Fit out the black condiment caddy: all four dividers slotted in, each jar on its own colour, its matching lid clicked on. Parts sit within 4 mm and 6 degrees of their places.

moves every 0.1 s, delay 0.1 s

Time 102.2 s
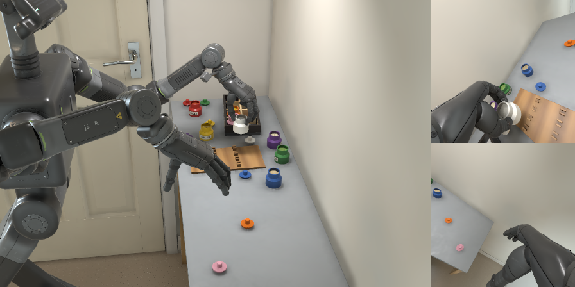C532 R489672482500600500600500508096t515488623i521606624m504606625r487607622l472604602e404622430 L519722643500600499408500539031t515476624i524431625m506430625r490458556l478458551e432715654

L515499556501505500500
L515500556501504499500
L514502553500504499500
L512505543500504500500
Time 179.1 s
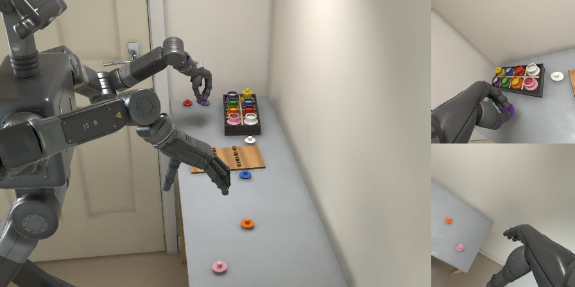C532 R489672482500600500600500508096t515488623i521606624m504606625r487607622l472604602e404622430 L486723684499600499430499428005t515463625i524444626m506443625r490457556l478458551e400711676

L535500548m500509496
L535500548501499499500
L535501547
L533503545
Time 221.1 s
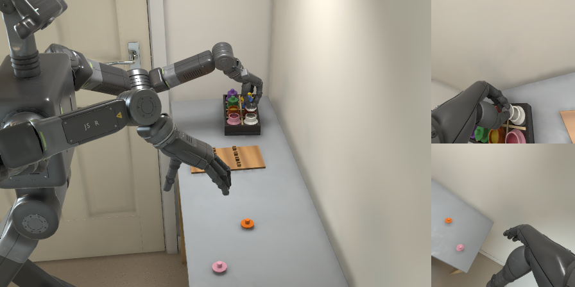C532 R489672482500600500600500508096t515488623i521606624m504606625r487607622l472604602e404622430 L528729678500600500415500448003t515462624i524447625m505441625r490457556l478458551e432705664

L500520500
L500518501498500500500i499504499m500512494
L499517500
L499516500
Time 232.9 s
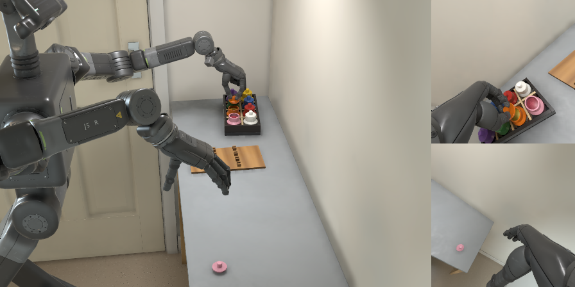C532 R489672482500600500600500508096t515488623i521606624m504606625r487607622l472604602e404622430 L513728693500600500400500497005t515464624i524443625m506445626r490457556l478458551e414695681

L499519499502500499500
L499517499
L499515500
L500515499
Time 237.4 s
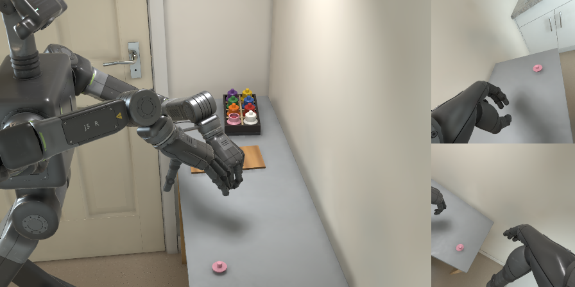C532 R489672482500600500600500508096t515488623i521606624m504606625r487607622l472604602e404622430 L504726554500600501428500570019t515470625i524437625m506436625r490460566l478461560e449710632

L495499443499510500500
L495499443499510500500e511488458
L495500442499510500500e514478462
L495504444499509500500e516471467
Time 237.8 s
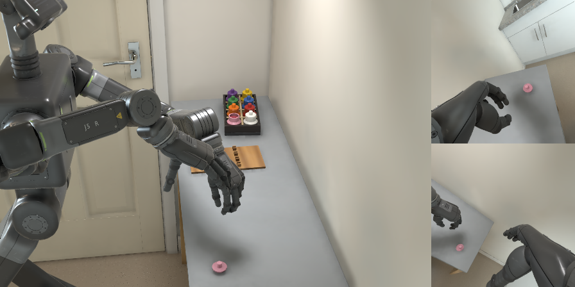C532 R489672482500600500600500508096t515488623i521606624m504606625r487607622l472604602e404622430 L503726530500600500439500579019t515470625i524437625m506436625r490460566l478461560e455706614

L496517451500508499500e512473472
L496531461499507499500e507480477
L498535478499504500500e504487487
L499532492e503492495
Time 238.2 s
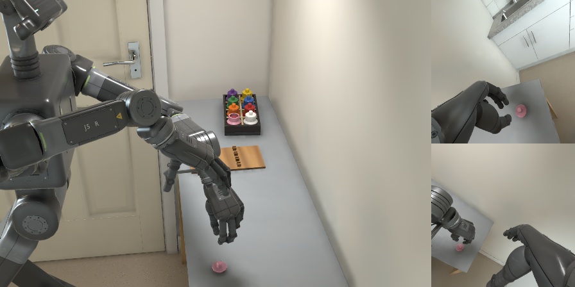C532 R489672482500600500600500508096t515488623i521606624m504606625r487607622l472604602e404621430 L501733509500600501449500586019t515470624i524437625m506436625r490460566l478461560e460696602

L500524499e501496500
L499515501e501498500
hold
L499501501
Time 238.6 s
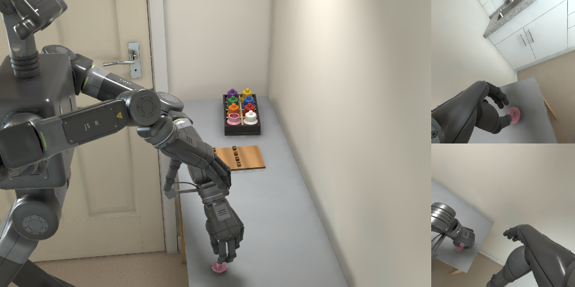C532 R489672482500600500600500509096t515488623i521606624m504606625r487607622l472604602e404621430 L501744506500600500450500587019t515470624i524437625m506436625r490460566l478461560e461694601

hold
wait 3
L499499502
L499499503
hold
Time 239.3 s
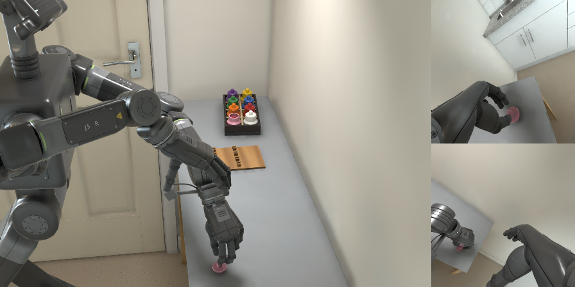C532 R489672482500600500600500508096t515488623i521606624m504606625r487607622l472604602e404622430 L501744506500600500450500586019t515470624i524437625m506436625r490460566l478461560e461694601

hold
hold
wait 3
L499506501e500497499
L499513501t500497500i499501500m500502500e501496499
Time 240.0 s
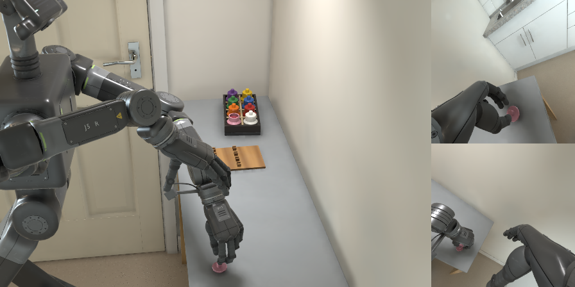C532 R489672482500600500600500508096t515488623i521606624m504606625r487607622l472604602e404622430 L501744507500600500450500586019t515470624i524437625m506436625r490460566l478461560e461694601

L499514501t500495500i499504500m500505500e500499498
L499511501t500495500e499502497
L499506501t500495500i500504500m500505500e498503498
Lt500495500i500504500m500505500
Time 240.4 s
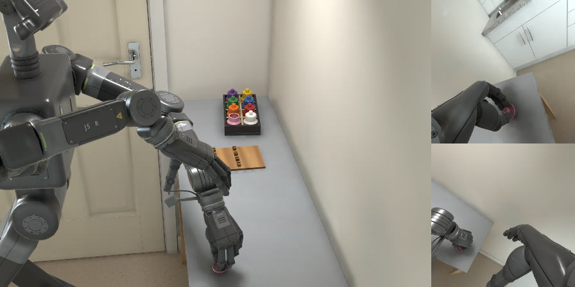C532 R489672482500600500600500508096t515488623i521606624m504606625r487607622l472604602e404622430 L501750507500600500450500586010t515466625i523440625m506441625r490460566l478461560e461693601

Lt499500500i500504500m500499500
Lt500496499i500501500m500501499
Lt501489496i499502498m500505497r500499498l501499498
Lt501486495i499504498m500507497r500500497
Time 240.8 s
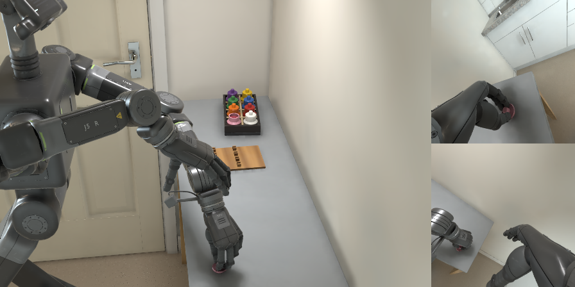C532 R489672482500600500600500508096t515488623i521606624m504606625r487607622l472604602e404621430 L501750507500600500450500586008t515465625i524442625m506442625r490460566l478461560e461694601

Lr500500497l501500497
Lr500500497l501500497
Lt501489496i499505498r500500497
L499496501r500500497l500500498
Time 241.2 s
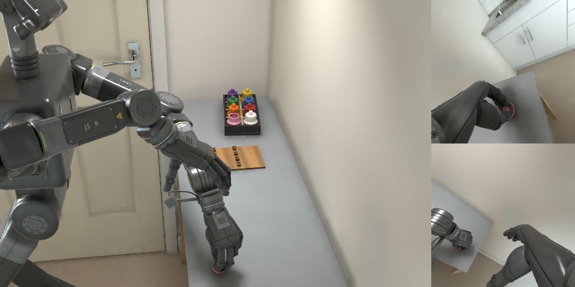C532 R489672482500600500600500508096t515488623i521606624m504606625r487607622l472604602e404621430 L501750507500600500450500586006t516463624i524441625m507442625r490460562l479461556e460694601

L499492501r500500497l500500498
L500486501
L500481501r500499497l500499498
L500472500
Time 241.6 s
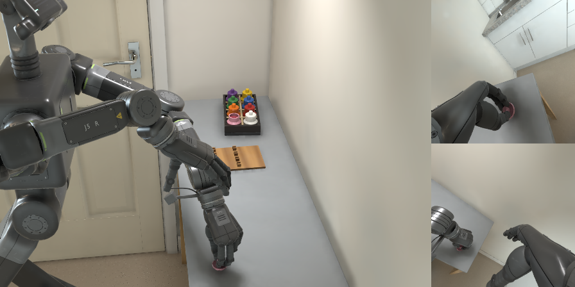C532 R489672482500600500600500508096t515488623i521606624m504606625r487607622l472604602e404621430 L501747507500600500450500586006t516463624i524442625m507442625r490460559l479460554e461693601

L499464501e507480503
L500454505r499499499l500499499e511466507
L500451512500499500500e511464513
L501462528e508475527
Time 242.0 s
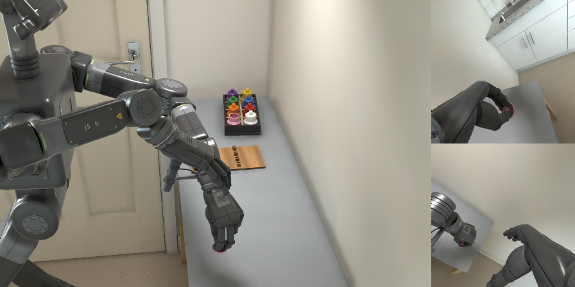C532 R489672482500600500600500508096t515488623i521606624m504606625r487607622l472604602e404621430 L501731508500600500450500586006t516463624i524442625m507442625r490459557l478459552e464684604

L502478545500498500500i499506498r500499499l500499499
L504490556500497500500t501487495m499508497
L504496558500497500500t501485495i499507498r500498499
L504499558500498501500t501484495
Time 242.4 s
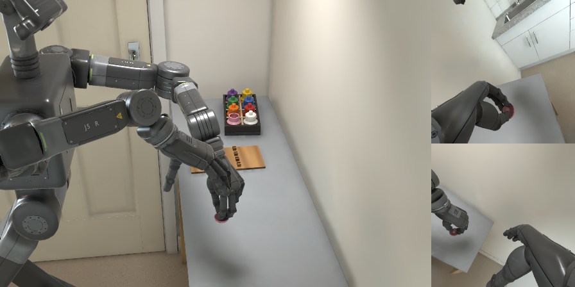C532 R489672482500600500600500509096t515488623i521606624m504606625r487607622l472604602e404622430 L502723526501600500447501585005t516463624i524442625m507443625r490458556l478458551e466678620

L504499557500498501500i498507498
L504499556500497500500m499508496
L504500557501497500500
L504499557501497500500t500490496i499506498m500506497
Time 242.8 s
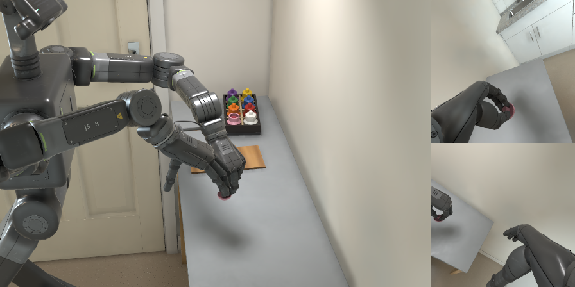C532 R489672482500600500600500508096t515488623i521606624m504606625r487607622l472604602e404622430 L504723550501600499443501582005t516462624i523442625m506443625r490457556l478458551e461679640

L504499558500498500500
L504500558500498501500
L505499558500497501500i499505498
L504499557500497500500
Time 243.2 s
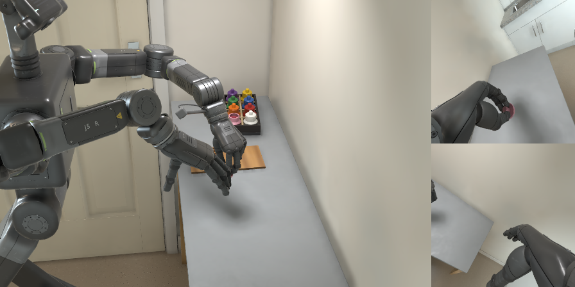C532 R489672482500600500600500508096t515488623i521606624m504606625r487607622l472604602e404622430 L506723573500600500441500580006t516463624i524442625m506443625r490457556l478458551e451679657

L504499557500497500500
L504499557e474495528
L505499558501498500500e474493526
L505500557500497500500e475494523
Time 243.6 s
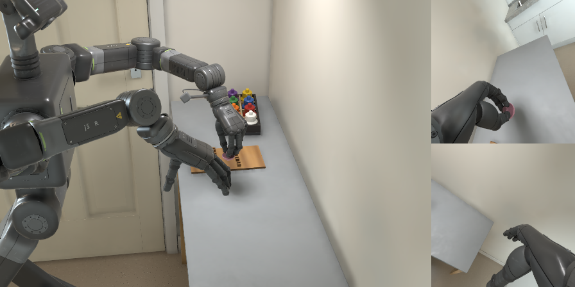C532 R489672482500600500600500508096t515488623i521606624m504606625r487607622l472604602e404622430 L507723597500600499438501578006t516463624i524442625m506443625r490457556l478458551e440678671

L504500557500497500500
L504499557500497500500
L504499557501497500500
L505499556500497501500
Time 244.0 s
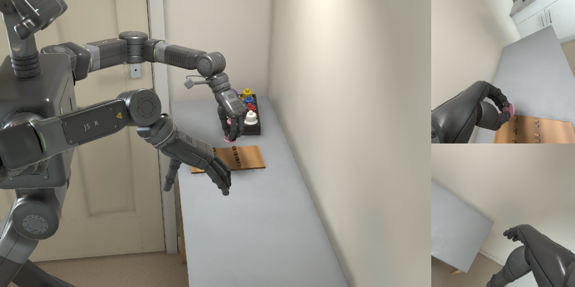C532 R489672482500600500600500508096t515488623i521606624m504606625r487607622l472604602e404622430 L509723620501600499434501575006t516463624i524442625m506443625r490457556l478458551e429676679

L504500556500497501500
L504500557500497500500
L504500557e488495507
L505499557501498500500
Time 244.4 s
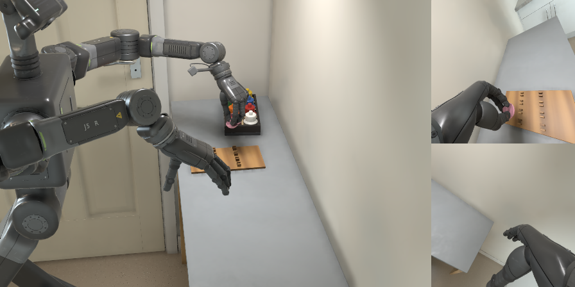C532 R489672482500600500600500508096t515488623i521606624m504606625r487607622l472604602e404622430 L510723644500600499431501573006t516463624i524442625m506443625r490457556l478458551e422676684

L505499557501497500500
L505501555500497500500
L504502552500497500500
L503506542
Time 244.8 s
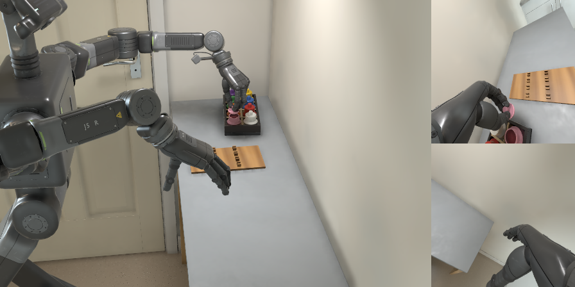C532 R489672482500600500600500508096t515488623i521606624m504606625r487607622l472604602e404622430 L512723667500600499429501570006t516463624i524442625m506443625r490457556l478458551e420675685

L502509529501499500500
L501511515
L500510506
hold
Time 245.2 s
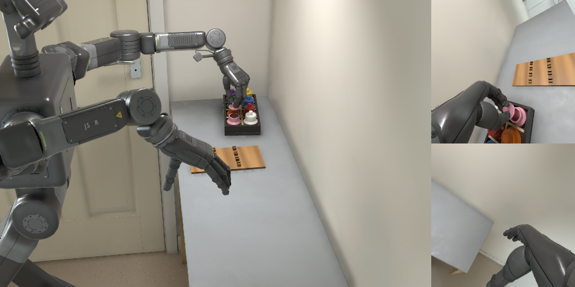C532 R489672483500600500600500508096t515488623i521606624m504606625r487607622l472604602e404622430 L513727678500600500428500569006t516463624i524442625m506443625r490457556l478458551e422676684

L500501499
L500499499
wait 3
L500499499
L500499498
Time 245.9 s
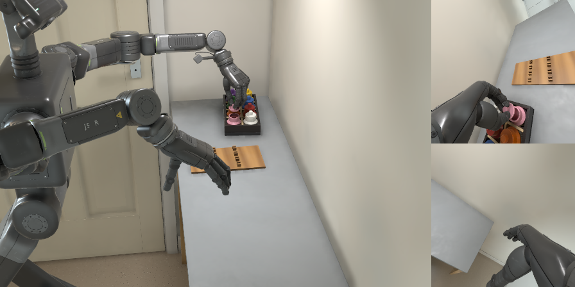C532 R489672482500600500600500508096t515488623i521606624m504606625r487607622l472604602e404622430 L513728678500600500428500569006t516463624i524442625m506443625r490457556l478458551e422677683

hold
L500499499
hold
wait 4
L499507501500500499500
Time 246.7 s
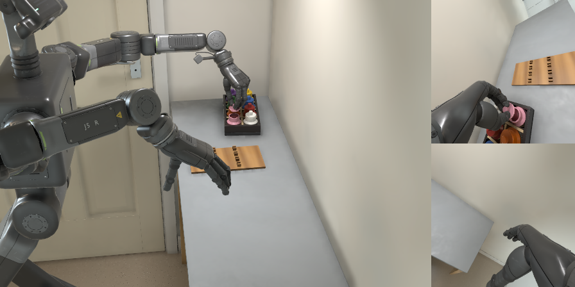C532 R489672482500600500600500508096t515488623i521606624m504606625r487607622l472604602e404622430 L513728678500600500428500569006t516463624i524442625m506443625r490457556l478458551e422677683

L498515502500500498500
L498519502e497505500
L499517501e499504499
L500516500e501504498
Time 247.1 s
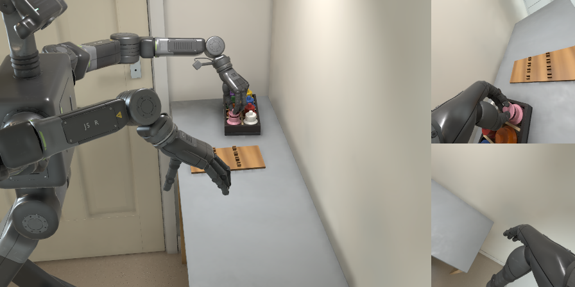C532 R489672483500600500600500508096t515488623i521606624m504606625r487607622l472604602e404622430 L513734678502600500428501569006t516463624i524442625m506443625r490457556l478458551e422679683

L500516499
L499518499500500500500t499489497i499506498
L499521500t501485496m500506498
L500522500t501484494m500507497
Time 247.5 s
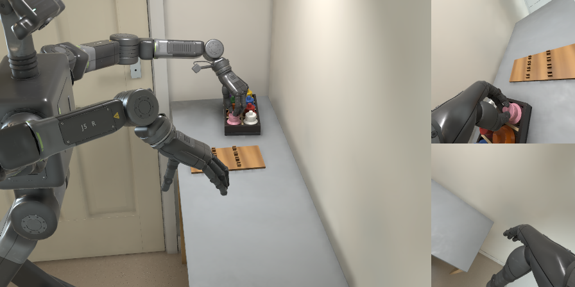C532 R488672482500600500600500509096t515488623i521606624m504606625r487607622l472604602e404622430 L513736678504600500427503568005t515463624i524443624m506443624r490457556l478458551e422680683

Lt501483494
Li498506498
hold
L499521499
L499515499
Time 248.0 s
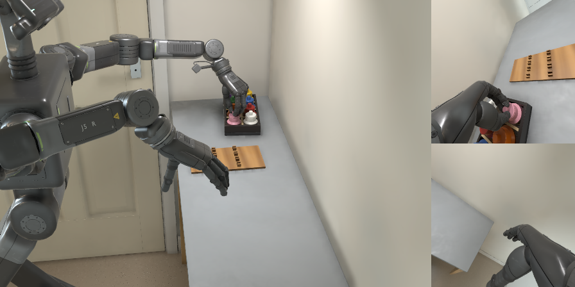C532 R488672482500600500600500509096t515488623i521606624m504606625r487607622l472604602e404622430 L513736678504600500427503568005t516463624i524442624m507443625r490457556l478458551e422680683

L500508499
L500499499
L500492499
L499487500
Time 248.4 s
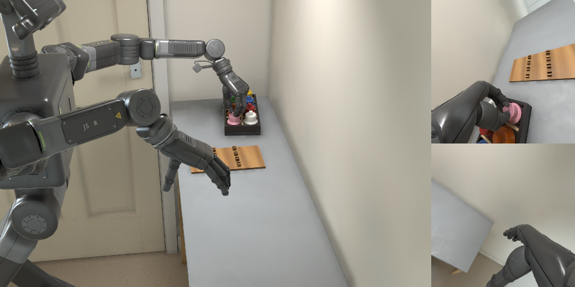C532 R489672482500600500600500508096t515488623i521606624m504606625r487607622l472604602e404622430 L513736678502600500428501569005t516463624i523442625m507443625r490457556l478458551e422680683

L499485500
L499490499
hold
hold
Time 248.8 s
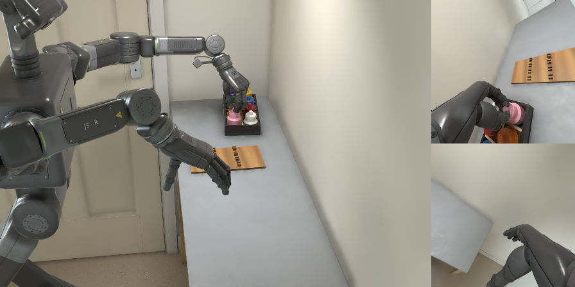C532 R489672482500600500600500508096t515488623i521606624m504606625r487607622l472604602e404622430 L513732678502600500428502569005t516462624i523442625m507442625r490457556l478458551e421678684

hold
hold
hold
hold
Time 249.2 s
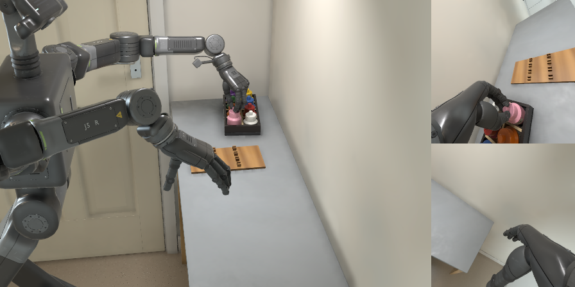C532 R489672483500600500600500508096t515488623i521606624m504606625r487607622l472604602e404622430 L513732678502600500428502569005t516462624i523442625m507442625r490457556l478458551e421678684

hold
L499501500497500498500
L499504500495500496500
L499509501495500496500
L500512500496500497500
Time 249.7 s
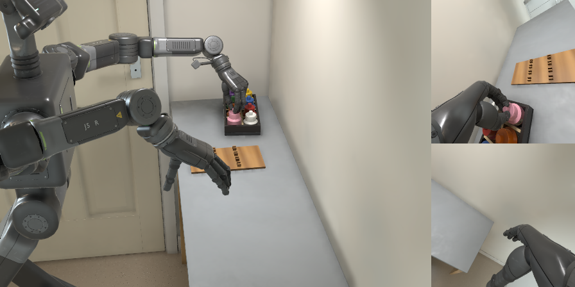C532 R489672483500600500600500508096t515488623i521606624m504606625r487607622l472604602e404622430 L513733678506600496428507569005t516462624i523442625m507442625r490457556l478458551e420679684

L500516499498500498500
L501516498
L500519499t501485495i499509497m499509496
L500522499
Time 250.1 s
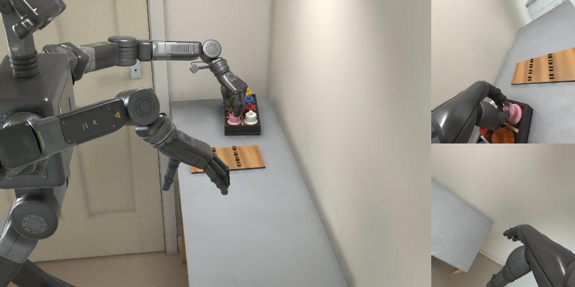C532 R488672482500600500600500509096t515488623i521606624m504606625r487607622l472604602e404622430 L513736678509599493428511568005t516461623i524440625m507441626r490457556l478458551e420682684

L501523499
hold
hold
hold
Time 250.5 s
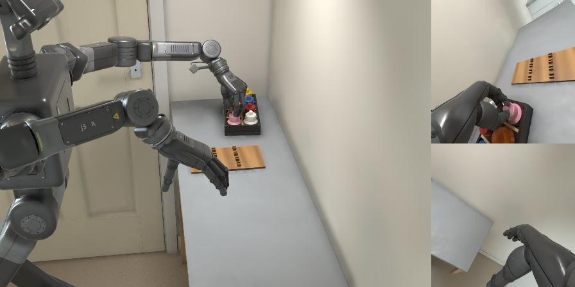C532 R488672482500600500600500509096t515488623i521606624m504606625r487607622l472604602e404622430 L513736679509599493428511568005t516461623i525440625m506442626r490457556l478458551e421682683

L500516498
L500509498
L501501498
L500493498
L500488498e497491504
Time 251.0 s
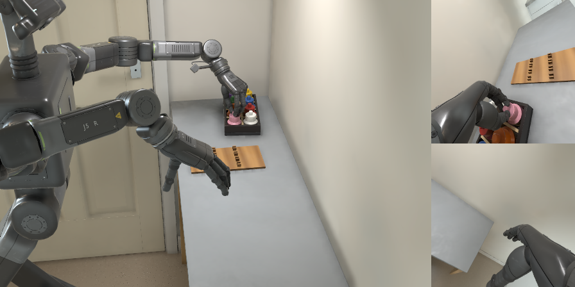C532 R489672482500600500600500508096t515488623i521606624m504606625r487607622l472604602e404622430 L513736678507600494428510568005t516462624i525441625m506443625r490457556l478458551e420682683

L500486499t501484494i498507498m499507497e498492503
L500490499
hold
L500498499i498508497
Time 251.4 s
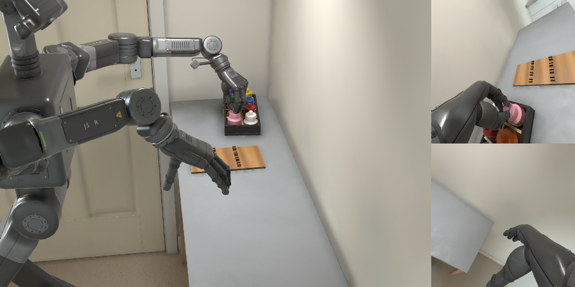C532 R489672483500600500600500508096t515488623i521606624m504606625r487607622l472604602e404622430 L513732678508599493428510569004t516462624i524441626m505443625r490457556l478458551e420679684

hold
hold
hold
hold
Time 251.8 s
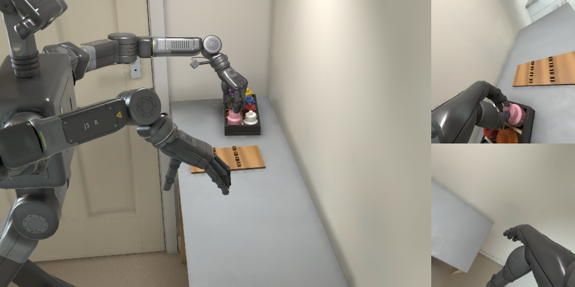C532 R489672483500600500600500508096t515488623i521606624m504606625r487607622l472604602e404622430 L513732678508599493428510569004t516462624i524441625m505443625r490457556l478458551e419679684

hold
L500505500500500501500
L500510500499500502500
L500511500
L500508500
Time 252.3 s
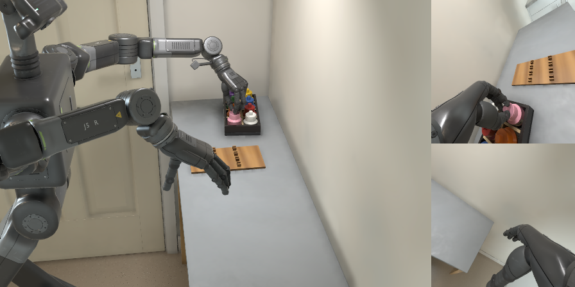C532 R489672483500600500600500508096t515488623i521606624m504606625r487607622l472604602e404622430 L513734678506600493428510569004t516462624i524441625m505443625r490457556l478458551e420680684

L500504500
hold
hold
hold
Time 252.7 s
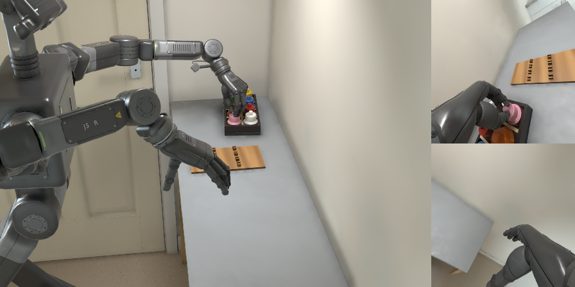C532 R489672482500600500600500508096t515488623i521606624m504606625r487607622l472604602e404622430 L513736678506600492428510568004t516461624i524441625m505443625r490457556l478458551e421681683

L500499500
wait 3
L500500500t500487495i499507497m500506497
Lt500495498i499503499m500502499
L500501499t500501500i500499500m500499500
Lm500499500
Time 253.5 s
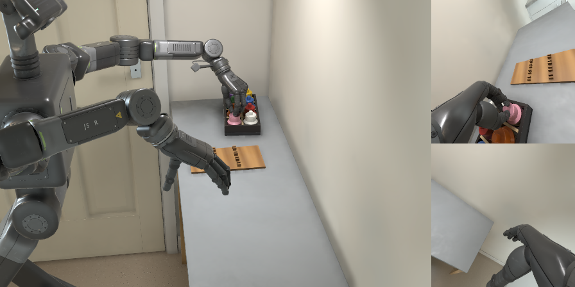C532 R489672482500600500600500508096t515488623i521606624m504606625r487607622l472604602e404622430 L513736678506600492428510568005t516461624i524441625m505443625r490457556l478458551e421681683

Lt500502500i500498500m500498500
Lt500503500i500498500m500498500
Lt500505500i500496500m500496500
Li500497500
Lt500505501i500499500
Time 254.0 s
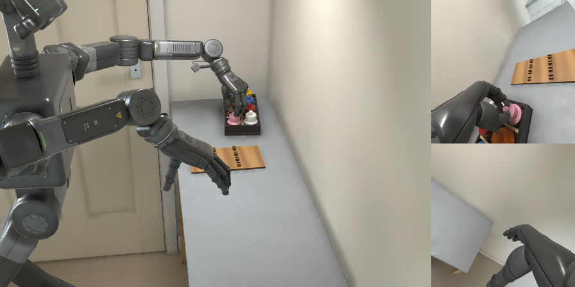C532 R489672482500600500600500508096t515488623i521606624m504606625r487607622l472604602e404622430 L513736678506600492428510568010t516463623i524437626m505440625r490457556l478458551e421681683

Lt500505501i500501500
L500500500
L500498500t500505501
L500495500
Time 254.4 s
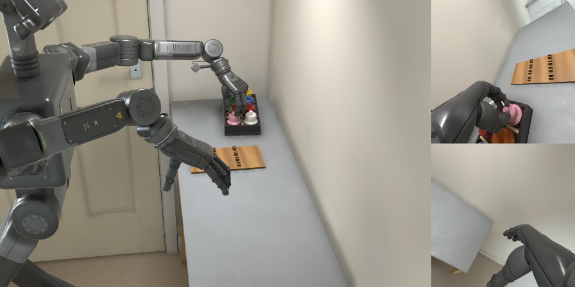C532 R489672482500600500600500508096t515488623i521606624m504606625r487607622l472604602e404622430 L513736678506600492428510568014t516466623i524437626m505438625r490457556l478458551e421681683

L499489500
L499484500t499500501r500502504l501502503
L498478499t499499500m501500500r500501503l500501503
L496472498r500502506l500501504
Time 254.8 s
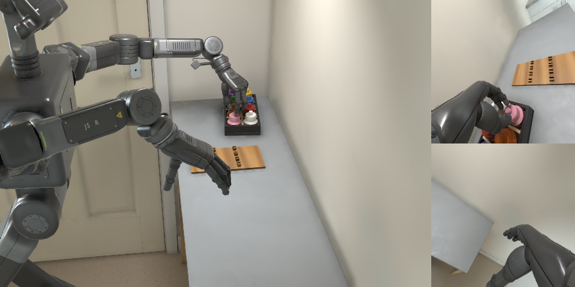C532 R489672483500600500600500508096t515488623i521606624m504606625r487607622l472604602e404622430 L513732678506600492428510568018t516470624i524437626m505438625r490457557l478458552e420680684

L489465494r500501504l500501502
L481461490r500500504l501502504
L473463487r500500502
L469468484r500500502l501501503
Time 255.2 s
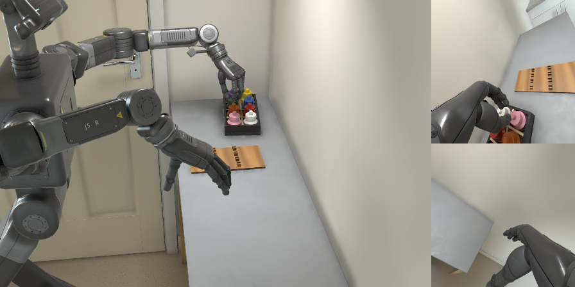C532 R489672483500600500600500508096t515488623i521606624m504606625r487607622l472604602e404622430 L509719676506600493428510568016t515469624i524437626m506438625r490459562l478460556e415675687

L473477486t500501500r500500502
L481485490r500500502
L491492495r500501501l500499501
L497497497r500501501
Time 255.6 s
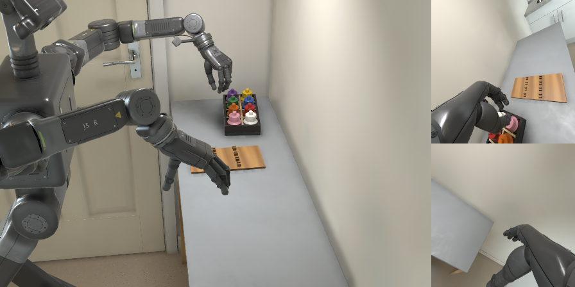C532 R489672482500600500600500508096t515488623i521606624m504606625r487607622l472604602e404622430 L498709671506600493428510568017t515469624i524437626m506438625r490459565l479461559e404670691

L500499499
hold
hold
hold
